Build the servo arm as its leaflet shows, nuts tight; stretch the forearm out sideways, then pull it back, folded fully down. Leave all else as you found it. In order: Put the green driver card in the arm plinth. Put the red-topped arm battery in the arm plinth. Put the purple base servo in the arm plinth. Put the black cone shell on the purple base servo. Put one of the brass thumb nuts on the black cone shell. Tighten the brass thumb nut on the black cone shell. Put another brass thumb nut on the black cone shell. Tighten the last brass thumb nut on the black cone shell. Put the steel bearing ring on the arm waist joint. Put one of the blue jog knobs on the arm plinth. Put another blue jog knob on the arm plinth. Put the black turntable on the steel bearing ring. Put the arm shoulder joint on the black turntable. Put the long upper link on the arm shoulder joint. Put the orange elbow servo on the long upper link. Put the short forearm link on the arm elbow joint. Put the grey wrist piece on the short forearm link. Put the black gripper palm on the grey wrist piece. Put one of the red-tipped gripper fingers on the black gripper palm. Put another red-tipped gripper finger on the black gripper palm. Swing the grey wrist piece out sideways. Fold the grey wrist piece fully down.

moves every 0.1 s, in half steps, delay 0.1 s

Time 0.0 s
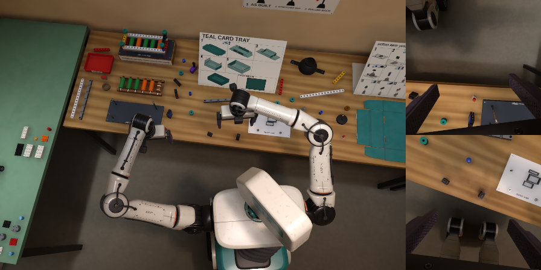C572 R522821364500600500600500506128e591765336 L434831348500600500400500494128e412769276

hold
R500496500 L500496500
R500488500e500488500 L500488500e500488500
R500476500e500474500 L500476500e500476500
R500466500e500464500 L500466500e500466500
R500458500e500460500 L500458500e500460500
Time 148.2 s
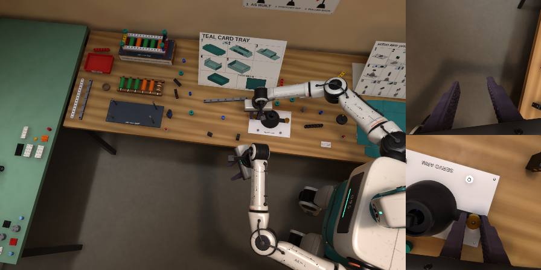C572 R552882396500600499400500502025e621787386 L517832314467594492474500597050e539777245

hold
hold
hold
hold
R500498500
R500482500
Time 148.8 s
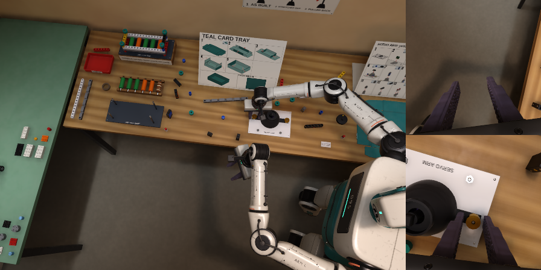C572 R552881396501600499400501501036e621787386 L517832314467594492474500597050e539777245

R500462500
R500432500
R500406500502502501500
R500396500
R502400501
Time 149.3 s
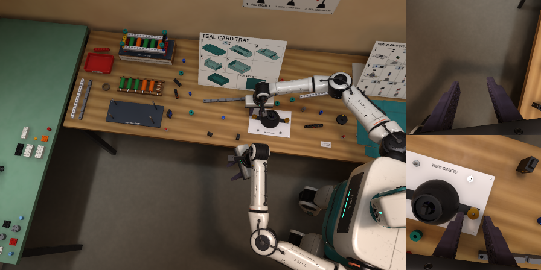C572 R552867396500600500400500502036e624780390 L517832314467594491474500597050e539777245

R500424500
R500452500
R500478500
hold
R500500500
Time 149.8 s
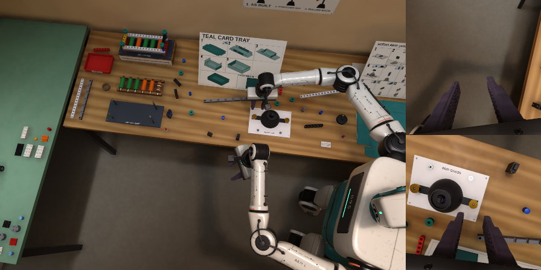C572 R552849396500600500400500502036e627774392 L517832314467594492474500597050e539777245

hold
B501500501
B509500511
B522501529
R493502500 L494504498 B534501544
B539501549
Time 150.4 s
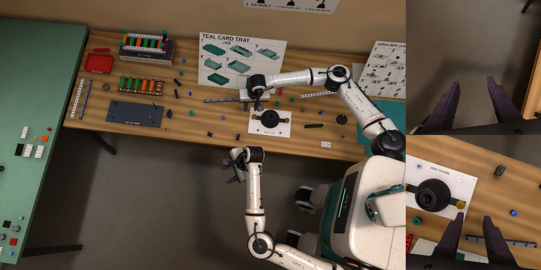C572 R539849393499600500400499496036e617773393 L508831308467594490468499595050e536777242

B535501544
B523501530
L504496501
R506498502 L506496502 B503500500
B508500499
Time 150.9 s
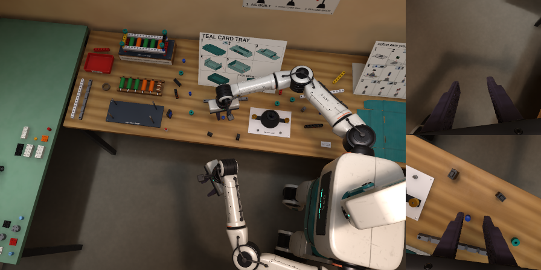C572 R511849384501600500401501485036e585773393 L490832297470594486458500591050e525777233

B516500501
B524500502
B530500502
B536500503
B541500503
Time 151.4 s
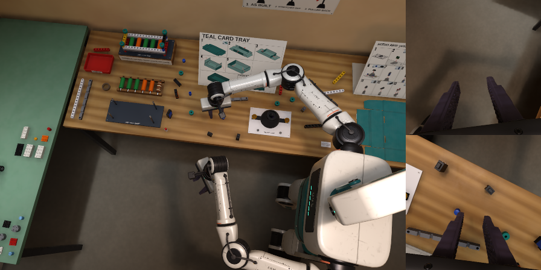C572 R497849387500600500401500484036e571774396 L477831300469594486457499590050e511777236

B546501503
B551501504
B555500505
B559500505
B562500504
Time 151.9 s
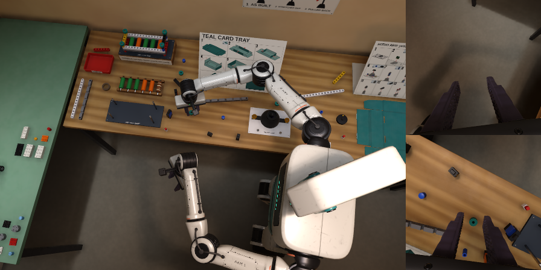C572 R470849391500600500401500483036e548774401 L451832303469594485456500590050e490777239

B565500504
B567500505
B569501506
B570501505
B571500505
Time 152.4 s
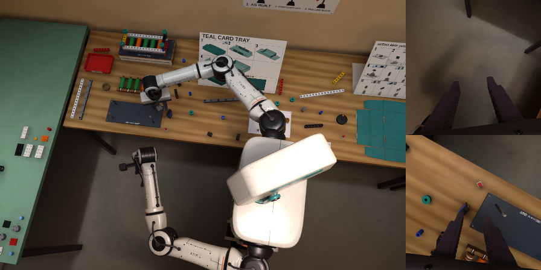C572 R427849397500600500402500481036e501774409 L410832309470594485454500589050e447777246

B571500505
B570500505
B569500505
B567501506
B565501505
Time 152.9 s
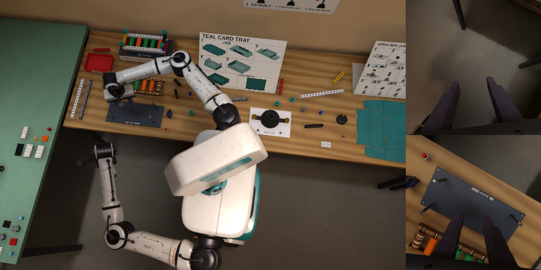C572 R386849402500600500402500479036e460774415 L371832313470594484452500588050e409777251

B562500505
B559500504
B555500504
B551500504
B546500504
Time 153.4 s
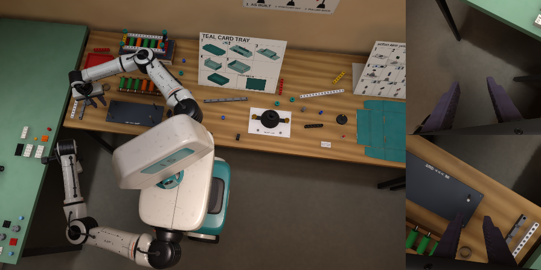C572 R353849405500600500403500477036e426774419 L339832316471594484451500587050e378777255

B540500503
B535500502
B530500502
B523500502
B517500501
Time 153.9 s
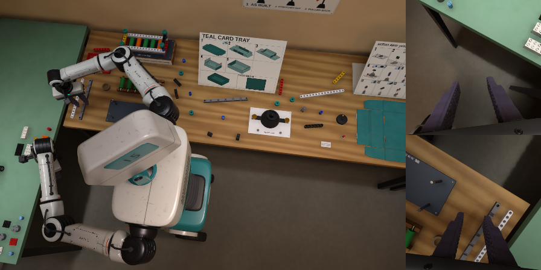C572 R334849406500600500403500477036e409774421 L321832317471594483450500587050e362777256

B511500501
hold
hold
hold
hold
